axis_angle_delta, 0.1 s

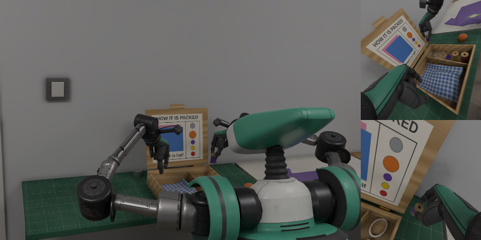R 722 -86 879, 11 21 -97, 99 -5 10, 11, tips 15 29 124, 15 66 125, 6 44 65, -10 41 58, -21 41 52. L 541 199 912, -7 -11 -99, -83 56 0, 22, tips 15 -21 124, 15 -73 125, 7 -43 74, -10 -40 66, -21 -39 60. Base. Camera -776 644 1502, 90 -34 -28, -33 -94 8

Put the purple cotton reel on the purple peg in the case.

right position: -2.9 -0.4 1.0; rotation: 0.00 0.00 -1.00 9.6; gripper: 0.0; thumb: 0.2 1.6 -0.5; index: 0.2 -1.3 -0.4; middle: 0.0 0.0 -0.2; ring: -0.1 0.1 -0.1; little: 0.0 0.0 -0.1
left position: 0.0 0.0 0.0; thumb: 0.0 0.0 0.0; index: 0.0 0.0 0.0; middle: 0.0 0.0 -0.1; little: 0.0 0.0 0.0
base: 0.0 0.0 0.0
